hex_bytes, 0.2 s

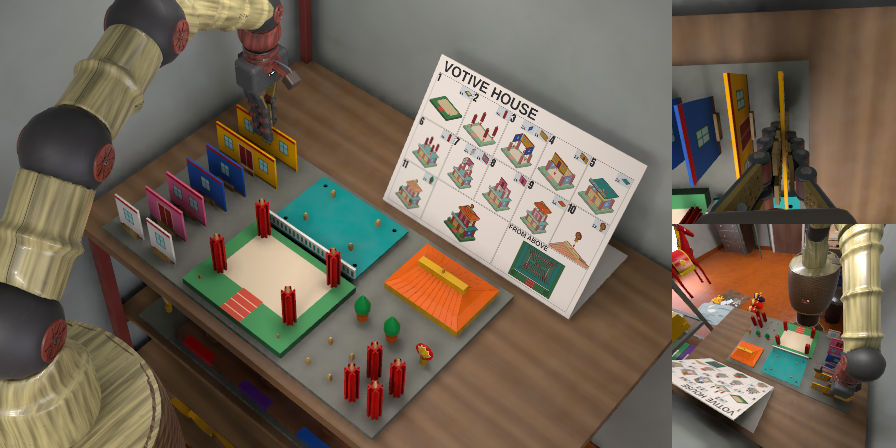R -136 1376 1472, 0 100 0, 67 0 74, 3. Base. Camera 1461, 0 75 66, 100 0 0

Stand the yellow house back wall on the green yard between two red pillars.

7C67D266C800800800FFF800800800
